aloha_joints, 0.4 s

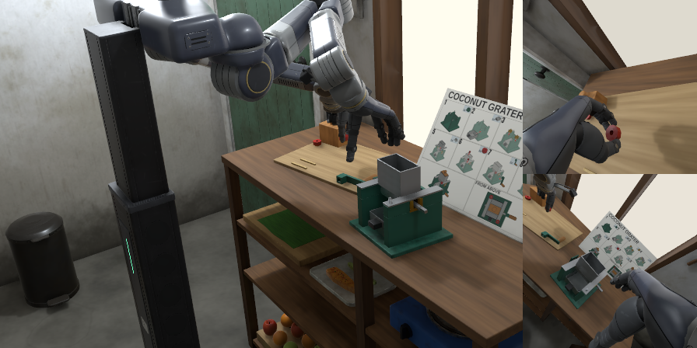R joints -12 106 92 134 -74 -103 -132, 304 -332 308, -1 0 -100, 98 21 0, 96, tips 15 -12 123, 21 106 124, 4 106 125, -13 107 122, -28 104 102. L joints 25 63 -94 75 27 -87 102, 573 163 114, 0 1 -100, -71 -70 -1, 21, tips 15 -28 124, 24 -64 125, 7 -64 126, -10 -42 56, -22 -42 51. Torso joints 699. Base. Camera -471 -1397 870, 40 82 -42, 87 -47 -10
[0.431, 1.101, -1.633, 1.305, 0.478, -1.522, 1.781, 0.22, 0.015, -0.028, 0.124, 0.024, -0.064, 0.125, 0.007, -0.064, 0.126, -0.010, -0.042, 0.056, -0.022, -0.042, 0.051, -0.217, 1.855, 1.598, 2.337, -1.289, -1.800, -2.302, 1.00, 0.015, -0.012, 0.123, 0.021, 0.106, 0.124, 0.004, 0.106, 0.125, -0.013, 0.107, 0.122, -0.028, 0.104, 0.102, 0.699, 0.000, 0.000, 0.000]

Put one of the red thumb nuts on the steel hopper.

[0.316, 1.152, -1.648, 1.398, 0.503, -1.427, 1.595, 0.06, 0.015, -0.043, 0.120, 0.023, -0.058, 0.123, 0.006, -0.055, 0.122, -0.011, -0.042, 0.056, -0.021, -0.041, 0.052, -0.215, 1.853, 1.601, 2.337, -1.286, -1.799, -2.304, 1.00, 0.015, -0.012, 0.123, 0.021, 0.106, 0.124, 0.004, 0.106, 0.125, -0.013, 0.107, 0.122, -0.028, 0.104, 0.102, 0.700, 0.000, 0.000, 0.000]
